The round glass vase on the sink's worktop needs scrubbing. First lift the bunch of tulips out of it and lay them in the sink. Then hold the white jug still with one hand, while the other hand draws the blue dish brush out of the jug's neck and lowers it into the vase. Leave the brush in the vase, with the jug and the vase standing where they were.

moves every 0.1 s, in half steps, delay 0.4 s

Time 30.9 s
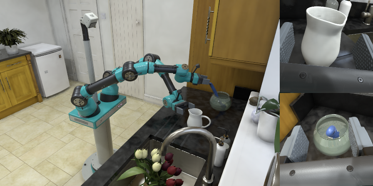C527 R620650593598518493494494400074 L576681540552486416415500447094

R440472515 L485498526
R459482510 L490498517
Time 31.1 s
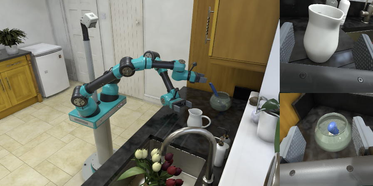C527 R613645594598517493494494400088 L572680547552486416415500448094

R481494505 L495500509
hold
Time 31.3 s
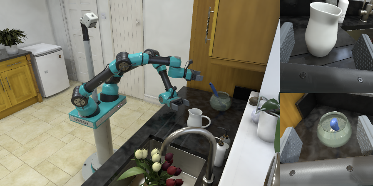C527 R607642596598517493494494400094 L570680549552486416415500448094

hold
hold
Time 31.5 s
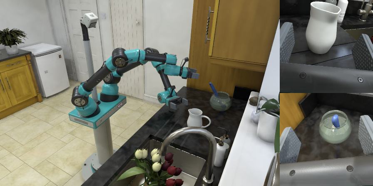C527 R601640597598517493494494400094 L569680552552486416415500448094

hold
hold
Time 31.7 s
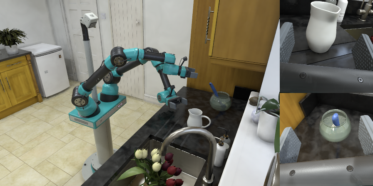C527 R601640597598517493494494400094 L569680552552486416415500448094

hold
hold
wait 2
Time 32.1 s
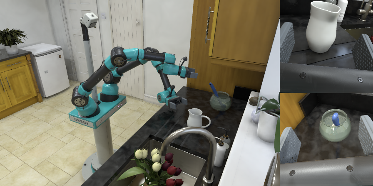C527 R601640597598517493494494400094 L569680552552486416415500448094

hold
hold
hold
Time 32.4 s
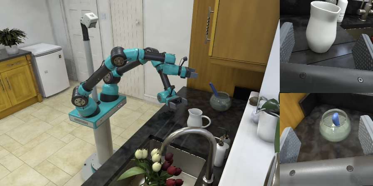C527 R601640597598517493494494400094 L569680552552486416415500448094

hold
hold
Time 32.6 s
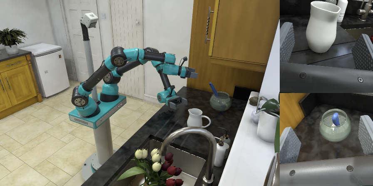C527 R601640597598517493494494400094 L569680552552486416415500448094

hold
hold
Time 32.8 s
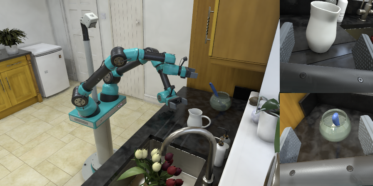C527 R601640597598517493494494400094 L569680552552486416415500448094

hold
hold
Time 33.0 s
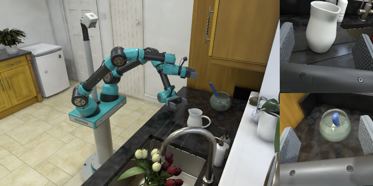C527 R601640597598517493494494400094 L569680552552486416415500448094

hold
hold
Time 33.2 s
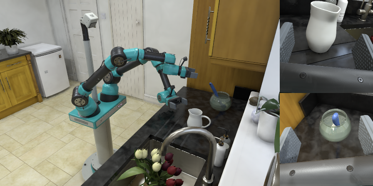C527 R601640597598517493494494400094 L569680552552486416415500448094

done
